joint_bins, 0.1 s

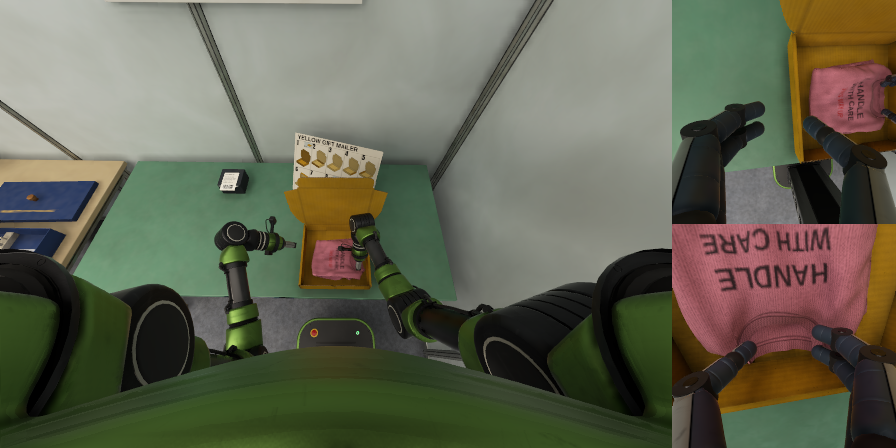R joints -18 8 71 11 -110 20, 433 -94 48, 12 -1 -99, 99 -1 12, 56, tips 0 -37 145, 12 36 147, -12 36 146. L joints 15 -13 116 50 -101 69, 428 198 211, 34 -14 -93, -17 -98 8, 39, tips 0 29 145, 12 -28 147, -12 -27 147. Torso joints 806. Base. Head 0 62. Camera 97 1 993, 47 0 -88, 0 -100 0

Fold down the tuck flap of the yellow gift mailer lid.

128 127 130 128 128 129 121 128 128 128 128 128 128 128 128 128 128 128 128 128 128 128 79 128 128 128 128 128 128 128 128 128 128 128 128 128 128 128
